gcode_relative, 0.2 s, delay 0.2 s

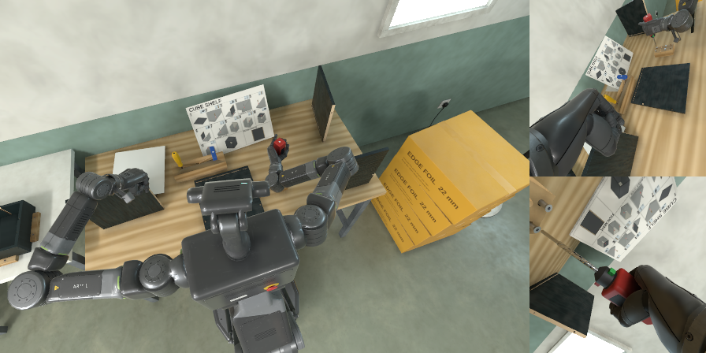R 506 -342 975, 50 -87 3, 87 50 -1, 0, tips 16 33 121, 22 53 123, 5 44 119, -12 48 119, -27 92 108. L 375 270 1122, 0 0 -100, -71 71 0, 0, tips 21 -44 80, 17 -48 125, 6 -44 74, -10 -40 67, -22 -39 59. Base. Camera -232 -8 2033, 49 -15 -86, -32 -95 -2

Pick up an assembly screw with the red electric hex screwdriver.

T1 G91 G1 X0.1 Y-0.6 Z-2.0 A0.2 B0.1 C0.0 S0.0
